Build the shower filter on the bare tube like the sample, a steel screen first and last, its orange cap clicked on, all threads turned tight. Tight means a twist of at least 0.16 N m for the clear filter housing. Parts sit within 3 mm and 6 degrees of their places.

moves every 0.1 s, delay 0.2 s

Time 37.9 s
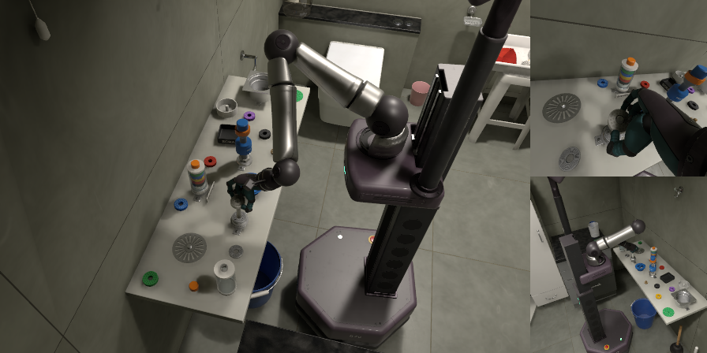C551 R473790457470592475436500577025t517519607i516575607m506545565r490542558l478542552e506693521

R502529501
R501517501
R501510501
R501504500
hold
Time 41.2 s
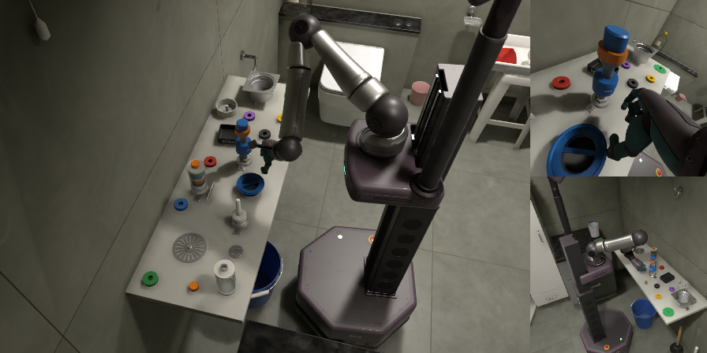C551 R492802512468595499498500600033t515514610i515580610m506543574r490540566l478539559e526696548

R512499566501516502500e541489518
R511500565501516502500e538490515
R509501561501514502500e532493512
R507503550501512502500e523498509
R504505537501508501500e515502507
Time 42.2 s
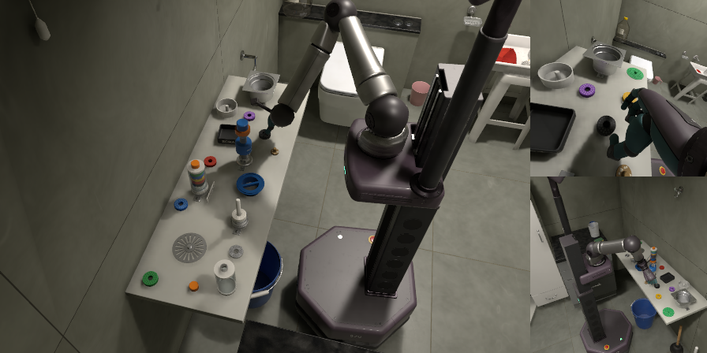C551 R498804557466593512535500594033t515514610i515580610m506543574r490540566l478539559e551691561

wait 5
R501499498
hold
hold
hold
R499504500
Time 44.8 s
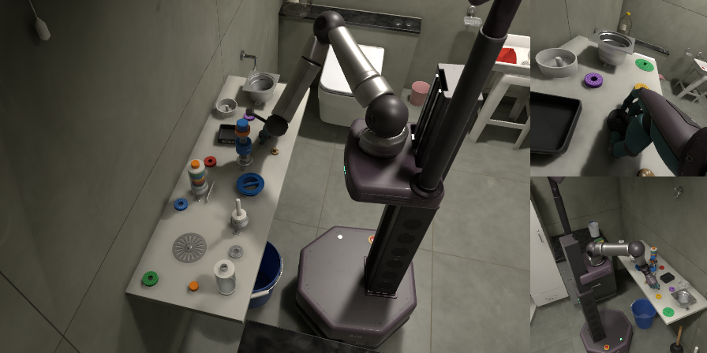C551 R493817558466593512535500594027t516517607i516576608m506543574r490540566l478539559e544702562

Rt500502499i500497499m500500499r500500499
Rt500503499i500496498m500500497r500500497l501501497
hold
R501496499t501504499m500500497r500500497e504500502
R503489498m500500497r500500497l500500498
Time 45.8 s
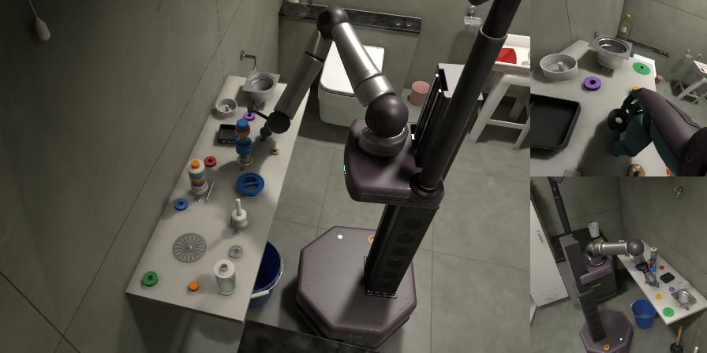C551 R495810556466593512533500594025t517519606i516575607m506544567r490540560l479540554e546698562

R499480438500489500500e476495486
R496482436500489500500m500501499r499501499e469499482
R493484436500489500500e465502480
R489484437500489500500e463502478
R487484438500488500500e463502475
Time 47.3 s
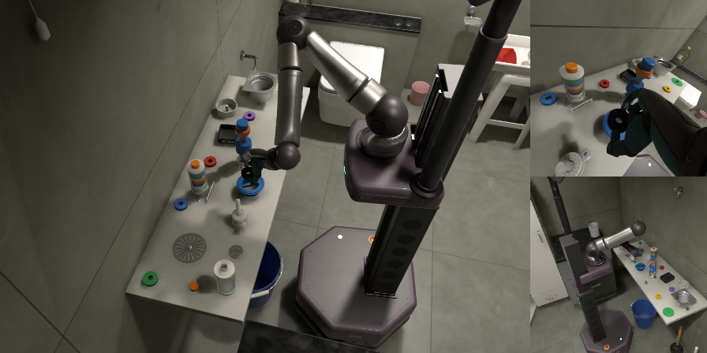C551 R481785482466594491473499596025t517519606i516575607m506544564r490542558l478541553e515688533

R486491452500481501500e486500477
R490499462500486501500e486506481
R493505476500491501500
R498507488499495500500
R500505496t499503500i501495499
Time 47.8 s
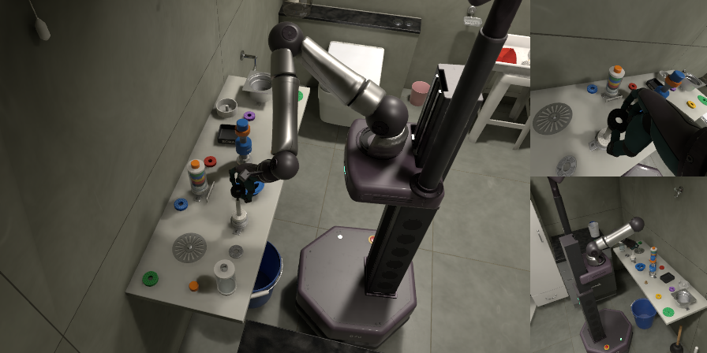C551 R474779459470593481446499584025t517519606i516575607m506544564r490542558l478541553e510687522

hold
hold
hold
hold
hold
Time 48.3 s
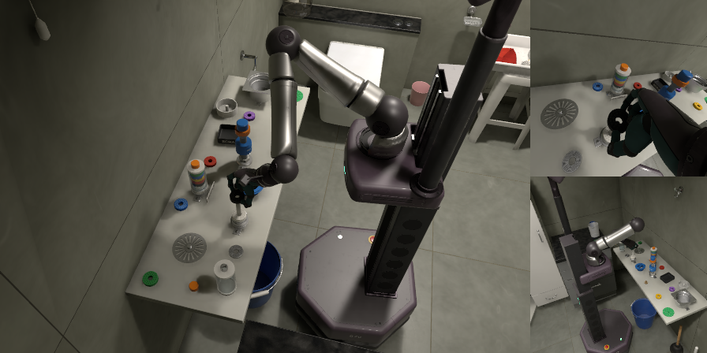C551 R473781456471593479443500582025t515519607i517574607m506544564r490542558l478541553e508688520

hold
hold
R501499502
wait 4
R501504501
R501509501
R501514501
R501517501
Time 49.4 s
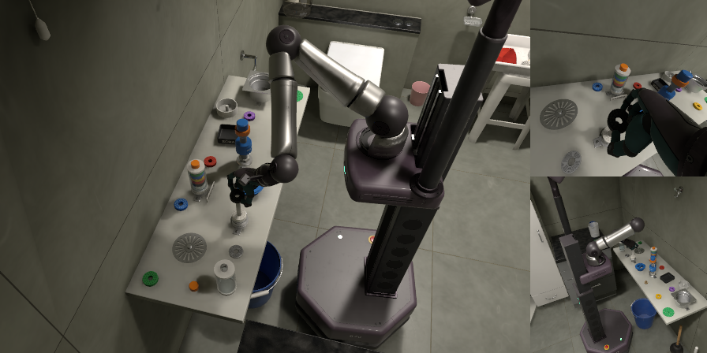C551 R473781457471593479443500582025t515519607i517574607m506544564r490542558l478541553e508688521

R501523501
R501529501
R501536500e487527493
R501537500e487530493
R501532501
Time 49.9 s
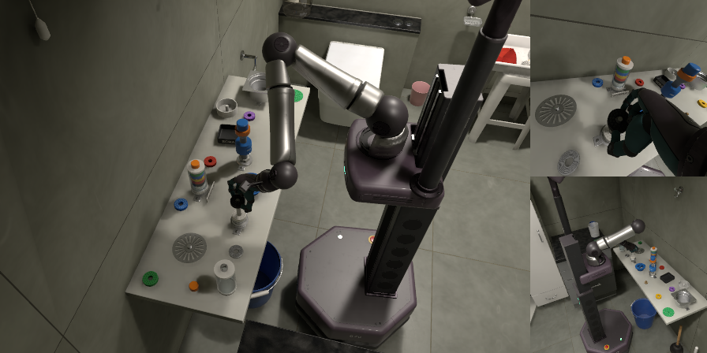C551 R473790457471593479443500582025t515519607i517574607m506544564r490542558l478541553e505694519

R502524501
R502515501
R501508501t501504499i500496499
R501503501
hold
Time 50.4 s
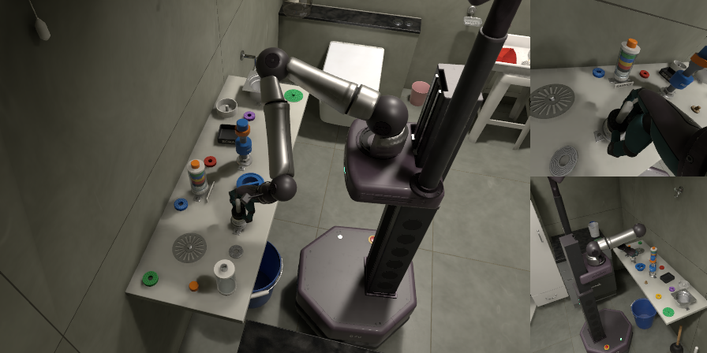C551 R473803457471593479443500582025t515519607i517574607m506544564r490542558l478541553e501704516

hold
hold
Rt500502500i500498500
Rt499500500i500499500
Rt499498501i500502500
Rt499496502i499504501
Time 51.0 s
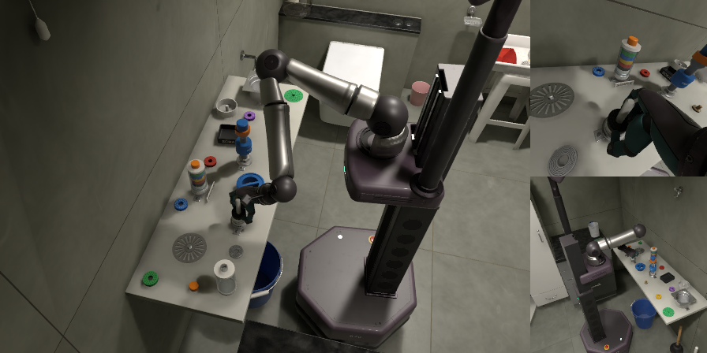C551 R473804457471593479443500582026t516519607i516575608m506544564r490542558l478541553e500704516

Rt499495503i499504502
Rt500497502i499503502m500500501r500500501l500500501
Rm500499505r500500502l500499504
Ri500501501m500499507r501497504
R502496501m500500506r501497504l500500503
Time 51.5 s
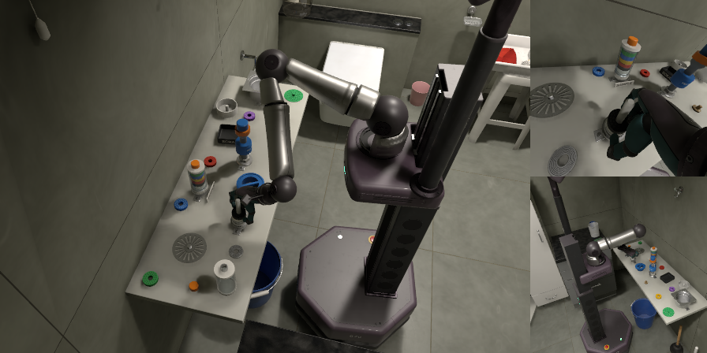C551 R473804457471593479443500582033t515514610i515579610m506545565r490542558l478541553e500704516

R506490503m500500504r500498503l500500502
R511484510500501500500m500500503r500500502
R518480520501502500500r500501503l501499503
R514482532501503499500l501499502e519480527
R502486544502505497500e524480533
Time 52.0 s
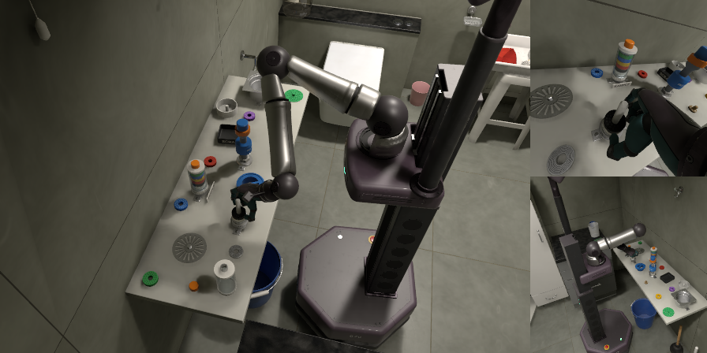C551 R475800458471593480443500582033t515514610i515580610m506543573r490539563l478540558e501702517

R485493553502507496500r500501501e527483536
R472498557502510495500e525486531
R464503556502511496500e520493525
R460506554502512496500e514498518
R458507553503512496500e509503514
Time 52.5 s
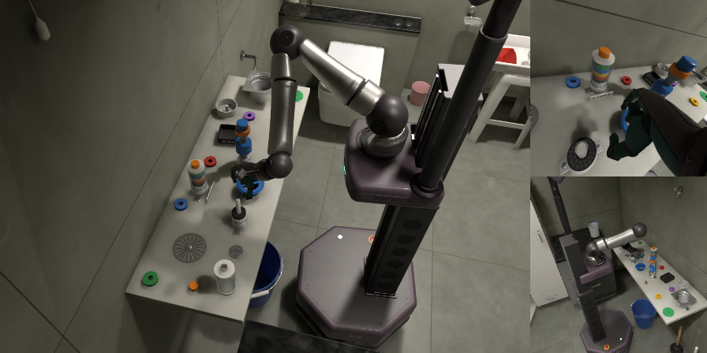C551 R472796478473595485451500587033t515514610i515580610m506544574r490540566l479539559e511694530

R458507553502512496500
R460506554502512496500
R463505556501513498500
R468505556500515500500e504511510
R473504555500517502500e504513511
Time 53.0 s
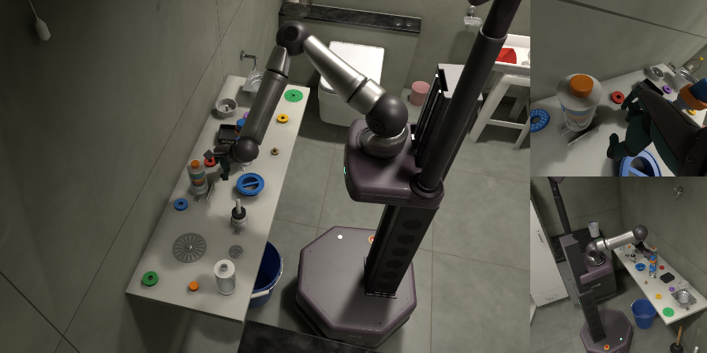C551 R454800501477597492468500595033t515514610i515580610m506544574r490540566l479539559e515695536

R481505546500517504500
R490506534500514505500
R497508520500510505500
R500508510
R501506504
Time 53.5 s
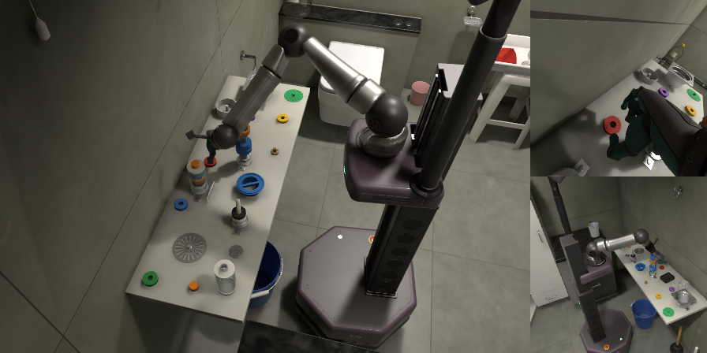C551 R444802521473596497490500599033t515514610i515580610m506544574r490540566l479539559e517699540

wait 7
R501499499
hold
hold
R501504499
R501510499
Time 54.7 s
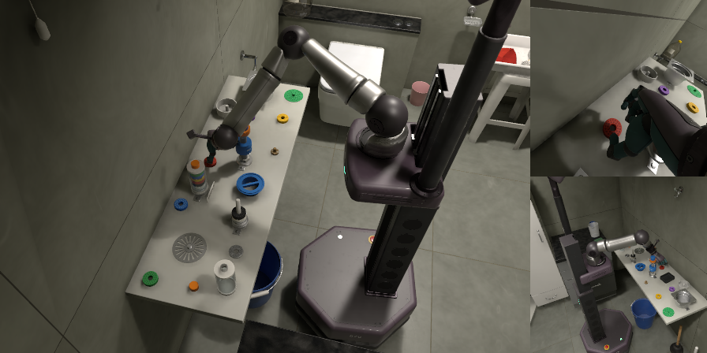C551 R444804523471596498493500600033t515514610i515580610m506544574r490540566l479539559e516701541

R501519499
R501525499
R502526499
R502523500
R501516500e497515500
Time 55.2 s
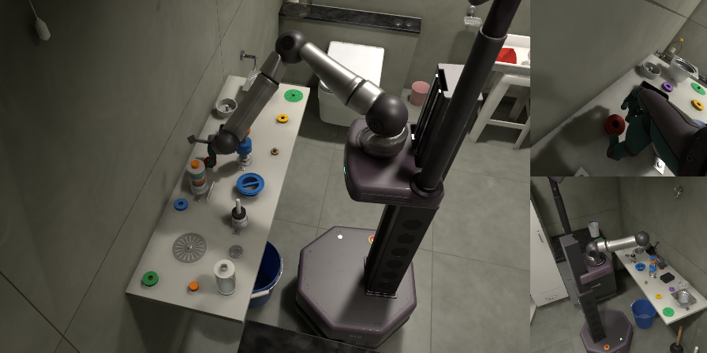C551 R444811523471596498493500600033t515514610i515580610m506544574r490540566l479539559e515705540

R501512500
R501506500
R501503500
R501501500
hold
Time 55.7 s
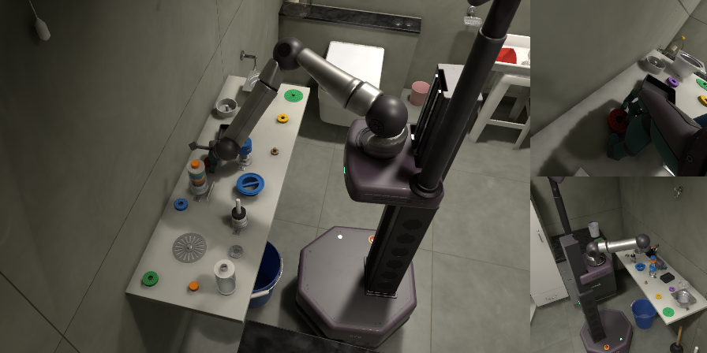C551 R444817523471596498493500600033t515514610i515580610m506544574r490540566l479539559e513710540

Rt500499500
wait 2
Rt501504497i501495497
hold
Rt501505498
Rt501505499i501495500
Ri500498500
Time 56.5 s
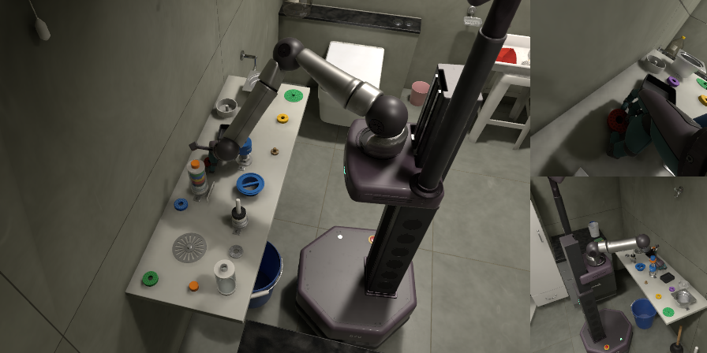C551 R444817523471596498493500600027t516517607i516576608m506544574r490540566l479539559e513711540

Rt500502499i500498499r500500499
Rt499503499i500496498m500500497r500500497l500500497
Rl501500497
R501495499t500504499m500500497r500500497
R500488499500499500500m500500497r500500497l501501498
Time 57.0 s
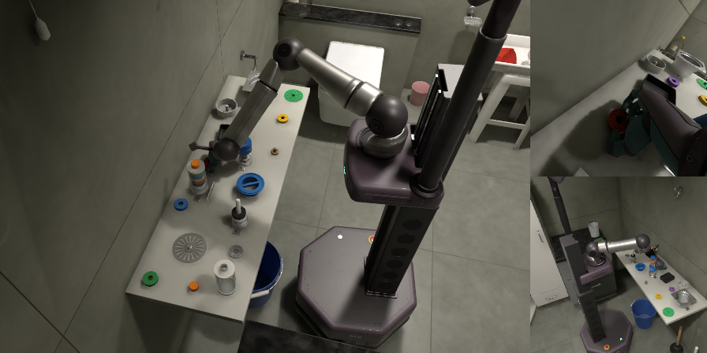C551 R444817523471596498493500600025t516519606i516575607m506544572r490540564l479539558e513711540

R500477493500496500500m500500497l500500498
R500467484500490500500m500500497r500500497l500500498
R505460471500486500500m500500497l500500498
R515460461500483500500e510467499
R525463453500483500500m500501498r499501498l500501498e509469497
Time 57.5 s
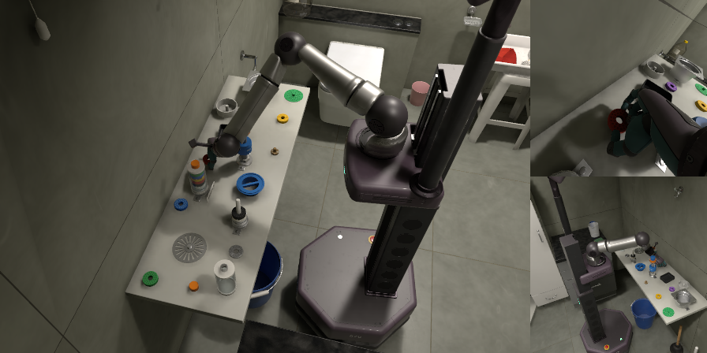C551 R443810519471596496486500599025t516519606i516575607m506544568r491540560l479540554e514706540

R531467450500485500500e507472495
R532468448500487500500e503474490
R532469447500489500500m500500499r500502499e501476488
R531469447499490500500
R530469447500490500500
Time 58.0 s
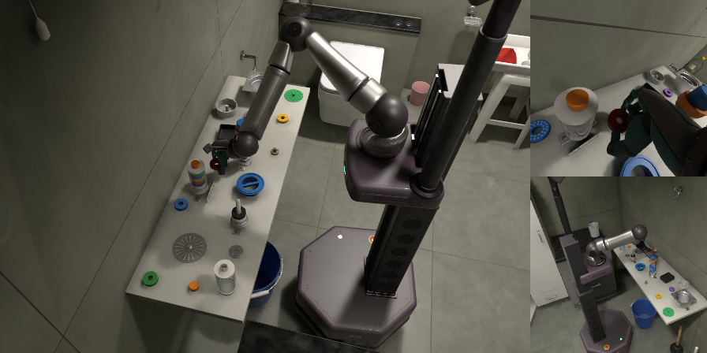C551 R453796501472596491466499594025t516519606i516575607m506545565r490541558l479541552e518692538

R528470445500490500500
R526471443500490500500e492484476
R524476442500491500500e487491474
R522483443499491499500
R519492449499492499500
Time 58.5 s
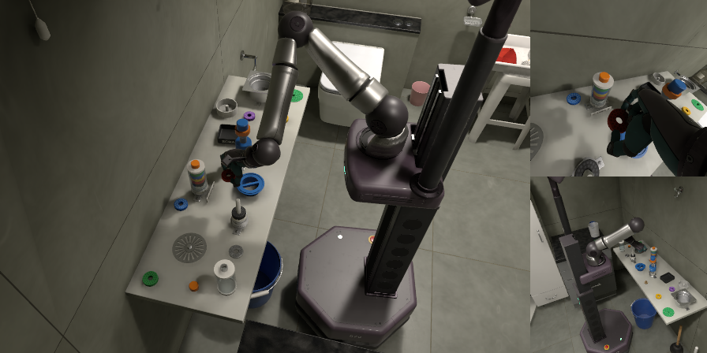C551 R465783478474596487452499588025t516519606i516575607m506544564r490543557l479541552e516683529

R515500460500494500500
R510505474500496500500
R506506487
R502505495
hold
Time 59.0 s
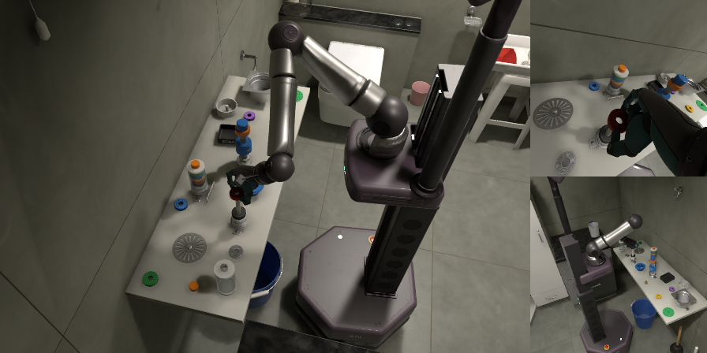C551 R473780457476596484443500582025t516519606i516575607m506544564r490543557l479541552e510683518

hold
hold
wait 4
R502499502
hold
hold
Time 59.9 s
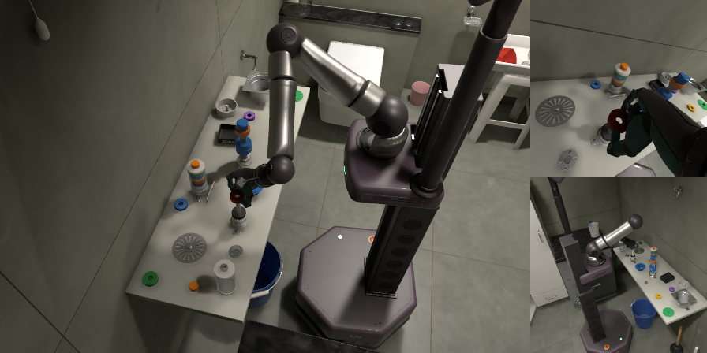C551 R473781456476596483443500582025t516519606i516575607m506544564r490543557l479541552e508684517

hold
hold
R500504500
R500508501
R500513501
R501515501
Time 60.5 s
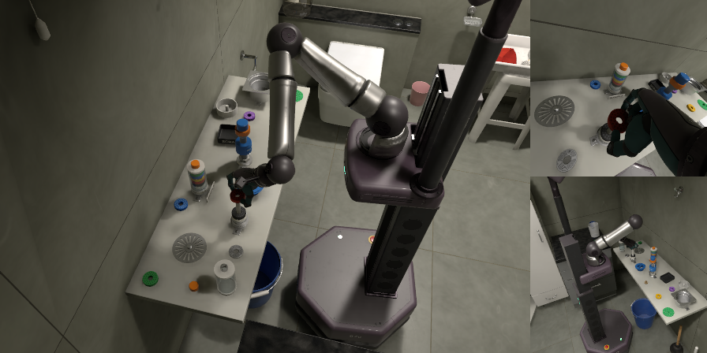C551 R473781457476596483443500582025t516519606i516575607m506544564r490543557l479541552e508684517

R501519500
R501524500e489520496
R501530500e488523495
R501532501e488526495
R501528501
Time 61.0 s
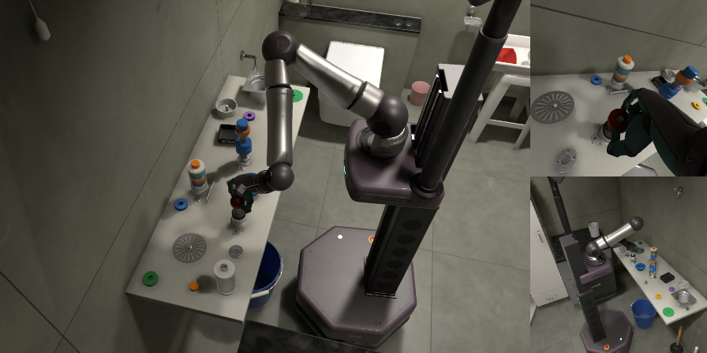C551 R473788457476596483443500582025t516519606i516575607m506544564r490543557l479541552e505689515

R501521501
R501512501
R501506501
hold
hold
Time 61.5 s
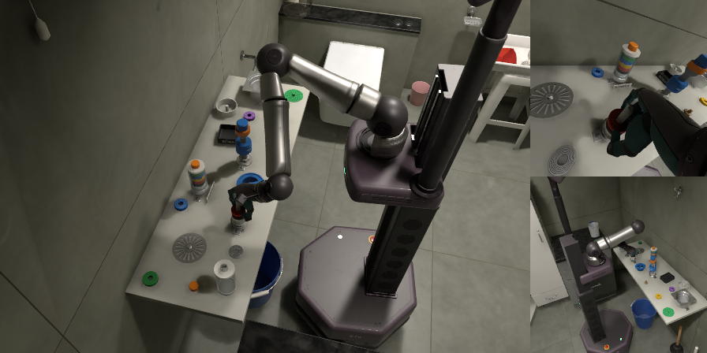C551 R473800457476596483443500582025t516519606i516575607m506544564r490543557l479541552e501697513

R501500500
hold
hold
R501499501t501502500
Rt500501500i500499500
Rt500499500i500501500
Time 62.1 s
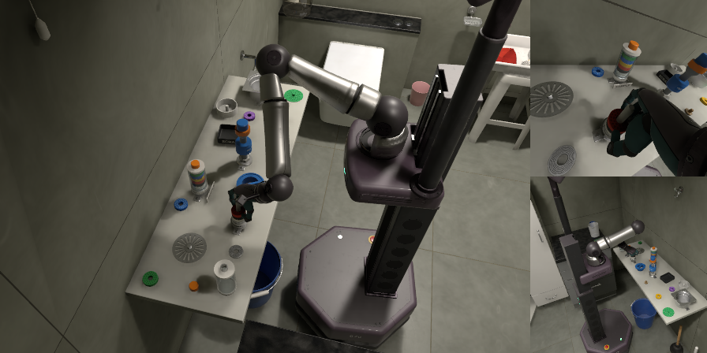C551 R473800457476596483443500582025t516519606i516575607m506544564r490543557l479541552e501698513

Rt499497501i500503500
Rt499495503i499504503
hold
Ri499502502m500499504r500500502l500499502
Rm500500506l500499503
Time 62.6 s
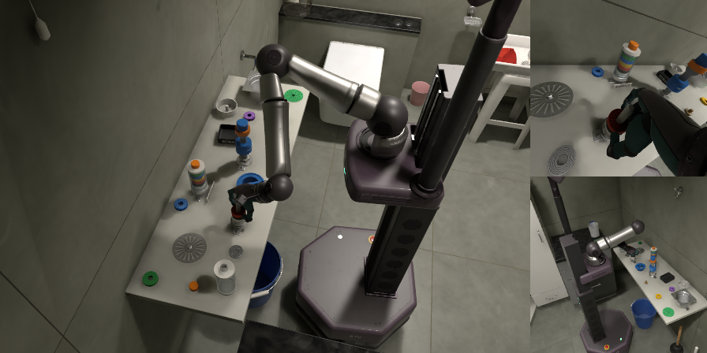C551 R473800457476596483443500582031t516515608i516579609m506544564r490543557l479541552e501698513

R502498501m500499507r500497504
R505494503m500500505r500499504
R510489507500501500500m500500504l500500502
R521485516500503500500r500500502
R530486527500506500500r500500502l500500502
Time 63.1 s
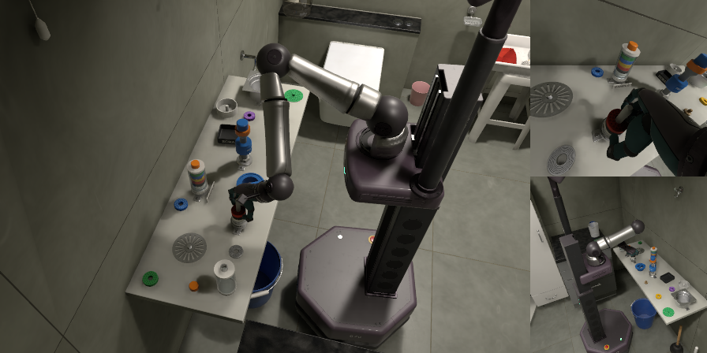C551 R474799457476596483443500582033t515514609i515580610m506543572r490541562l478540555e501697513

R531490542501511499500r500500502e516488527
R525496554501516498500t500499500r500500502l501500502e520492534
R519501562501519497500e523494537
R517505564501521496500r500499501e525495536
R518506564502521496500r500499501l500500501e526495536
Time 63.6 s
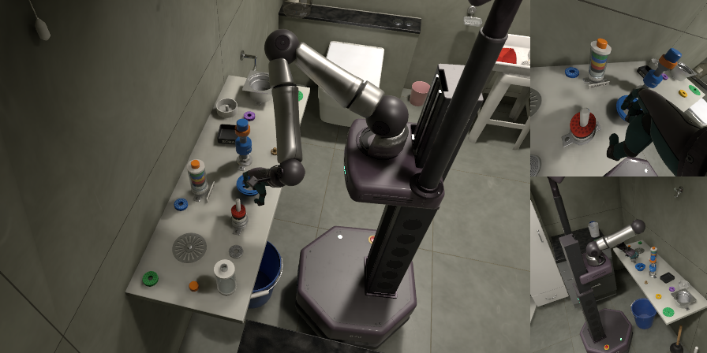C551 R484795472475596488455500589033t515513610i515580610m506544574r490541565l478540558e507692522

R517507564502521496500
R518506565501521497500
R518505565500520498500e535493533
R520504564500520499500e537492532
R521504564500518500500e539493530
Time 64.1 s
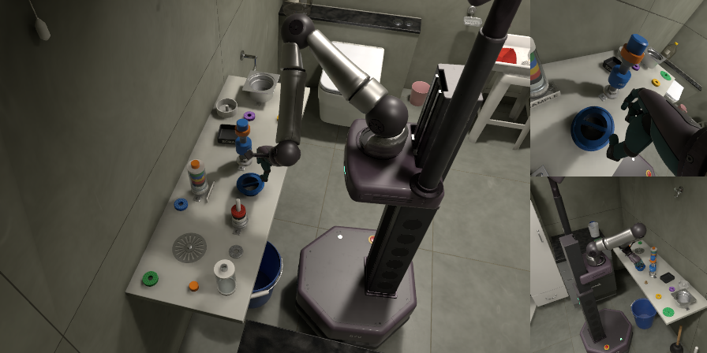C551 R491798500478597496484500599034t516513610i515580610m506544574r490540566l478539559e518690537

R521503564501518501500e540491527
R522503563501517501500e541491525
R523502563501516502500e542491521
R524502562501516502500e543491520
R524501563501516503500
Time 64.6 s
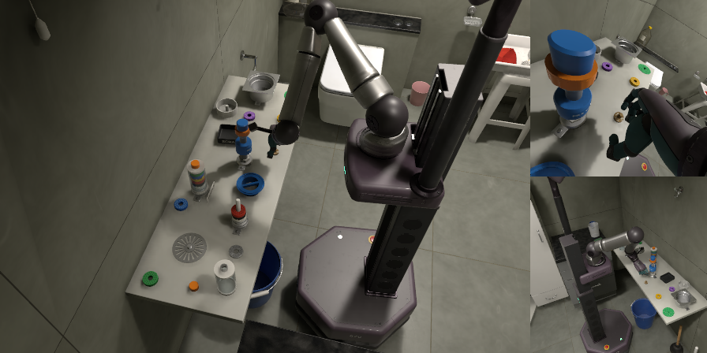C551 R499800528477597502511500599034t516513610i515580610m506544574r490540566l478540559e535686550

R524502562501516503500
R523502562501515503500
R523502562501514503500e537495510
R521502561502513503500e534498509
R519503558502513503500e530502509
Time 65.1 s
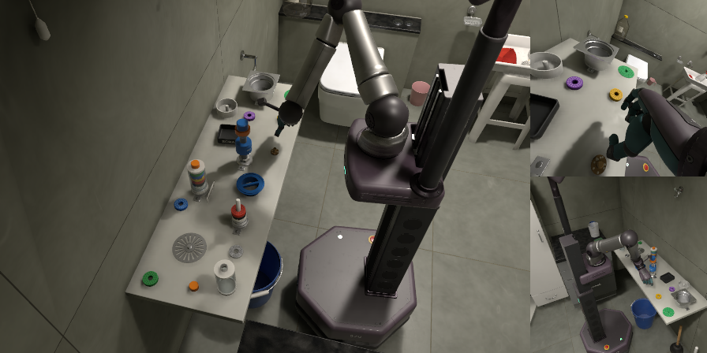C551 R508801556475596509534500594034t516513610i515580610m506544574r490540566l478540559e553682557

R514505547502511503500
R510507535501508502500
R504507520
R501506510
hold
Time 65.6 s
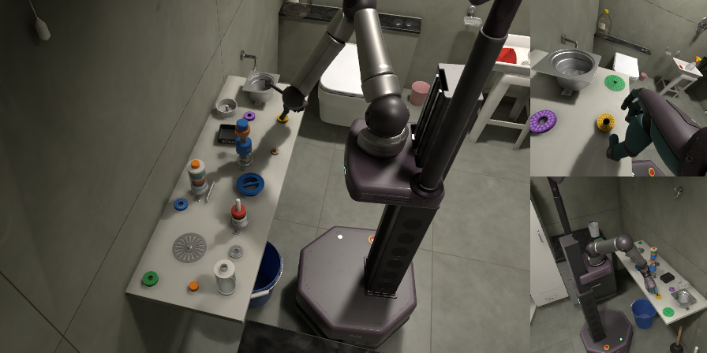C551 R515803577473595515548500587034t516513610i515580610m506544574r490540566l478540559e564683561

R500502500
hold
hold
hold
hold
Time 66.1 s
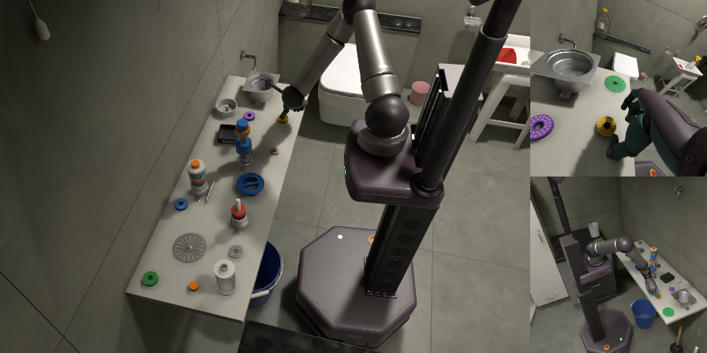C551 R515805579473595515549500587034t516513610i515580610m506544574r490540566l478540559e564684562

hold
R500499498
R500499497
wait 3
R500504500
R498509500
R495518501
R494524501
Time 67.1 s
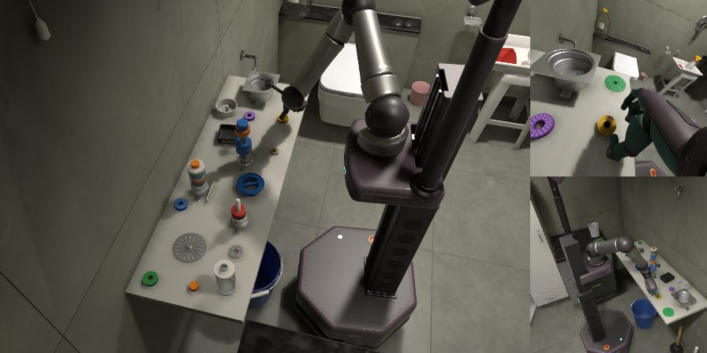C551 R514805578473595515549500587034t516513610i515580610m506544574r490540566l478540559e564684562

R494525502e490526508
R494522502
R496515502
R497511501
R499506500
